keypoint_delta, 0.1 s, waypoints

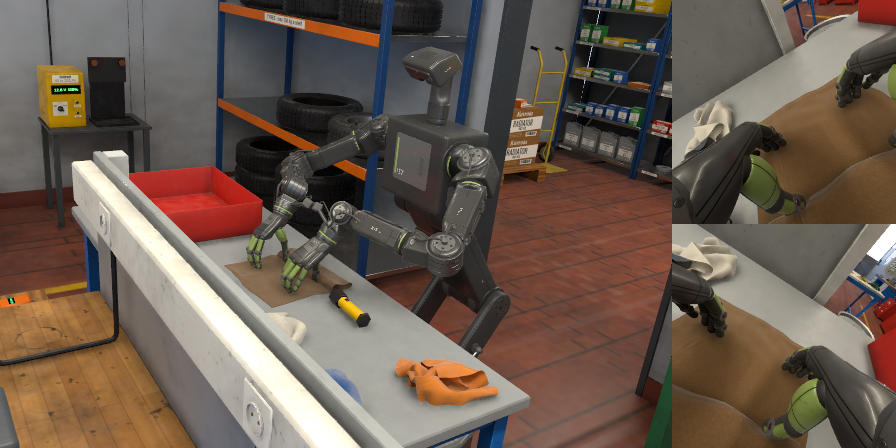R -124 801 1767, 14 98 -12, -81 4 -58, 77, tips 15 1 124, 21 92 125, 5 94 125, -12 94 122, -28 93 108. L -34 801 1652, -5 98 18, 82 -6 56, 76, tips 15 -1 124, 21 -91 125, 4 -93 125, -12 -98 121, -28 -92 108. Base. Camera 1670, 3 36 93, 100 -8 0

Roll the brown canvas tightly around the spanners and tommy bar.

R499503500515497511491503494t500492499i500504500m499512500r500502500l500504498 L500503499515499512486502490t500511499i500495500m499485500r500501501l500496498 B500500500
